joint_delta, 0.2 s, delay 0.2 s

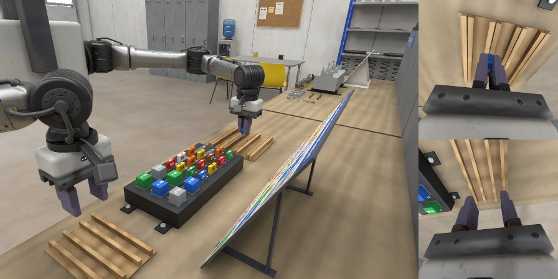R joints 86 38 -80 93 87 -97 55, 564 -197 134, 0 0 -100, 0 -100 0, 40. L joints 86 51 -88 83 87 -89 -58, 592 366 92, 0 1 -100, -100 0 0, 8. Torso joints 279. Base. Camera 928 -386 409, -49 77 -41, 84 55 3

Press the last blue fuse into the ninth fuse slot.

R499500500501499501500500 L501458493617500499659492 B500500500
